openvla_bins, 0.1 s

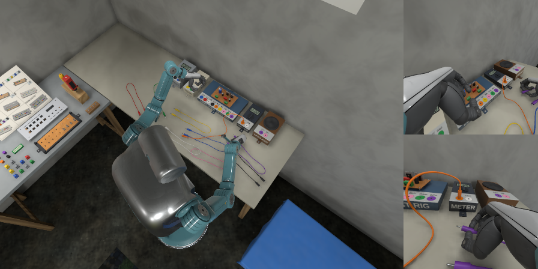R 222 25 1659, -18 -2 98, 90 -40 16, 1, tips 18 34 106, 19 57 107, 7 43 68. L -12 -271 1538, 33 74 59, -80 55 -24, 9, tips 17 -30 106, 18 -64 108, 6 -43 74. Base. Camera 1527, -3 -44 -90

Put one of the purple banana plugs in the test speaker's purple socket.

128 127 127 128 128 128 1 128 128 128 128 128 128 128 128 128 128 128 128 128 128 128 25 128 128 128 128 128 128 128 128 128 128 128 128
